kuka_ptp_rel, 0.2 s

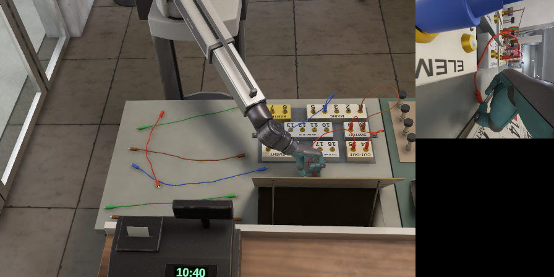R joints -34 72 223 55 -44 -133, 653 529 12, 57 33 -75, -51 86 -1, 4, tips 17 31 103, 18 64 104, 7 36 86, -9 31 78, -18 32 69. Torso joints 696. Base. Camera 1724 432 1484, -63 -15 -76, -13 99 -9

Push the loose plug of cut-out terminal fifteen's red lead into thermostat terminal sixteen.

PTP_REL {A1 -0.04, A2 -1.06, A3 2.9, A4 1.65, A5 1.18, A6 -1.72}
GRIP(7.7)
SET_thumb({thumb_x -0.2, thumb_y -7.1, thumb_z 3.1})
SET_index({index_x -1.7, index_y 8.3, index_z 4.1})
SET_middle({middle_x -1.0, middle_y 1.4, middle_z 3.3})
SET_ring({ring_x 0.0, ring_y 0.8, ring_z 3.0})
SET_little({little_x -1.0, little_y 1.0, little_z 3.0})
